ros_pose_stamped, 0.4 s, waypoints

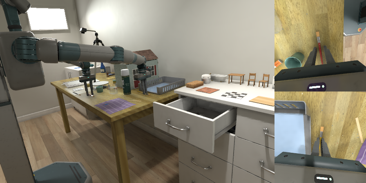R 806 -155 91, 6 -1 -100, -100 3 -6, 8. L 489 219 90, 0 0 -100, -100 -2 0, 32. Base. Camera -23 -1204 484, 56 78 -27, 79 -60 -9
right_pose: {position: {x: 0.8064, y: -0.1552, z: 0.0909}, orientation: {x: -0.694, y: 0.719, z: -0.022, w: 0.018}}
right_gripper: {position: 0.0081}
left_pose: {position: {x: 0.4890, y: 0.2193, z: 0.0901}, orientation: {x: 0.712, y: -0.702, z: 0.000, w: 0.001}}
left_gripper: {position: 0.0318}
base: {forward: 0.0000, left: 0.0000, turn_left: 0.000}

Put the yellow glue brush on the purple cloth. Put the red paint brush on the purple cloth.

right_pose: {position: {x: 0.8066, y: -0.1551, z: 0.0913}, orientation: {x: -0.694, y: 0.719, z: -0.022, w: 0.018}}
right_gripper: {position: 0.0002}
left_pose: {position: {x: 0.4889, y: 0.2191, z: 0.0904}, orientation: {x: 0.712, y: -0.702, z: 0.000, w: 0.000}}
left_gripper: {position: 0.0000}
base: {forward: 0.0001, left: 0.0001, turn_left: 0.000}
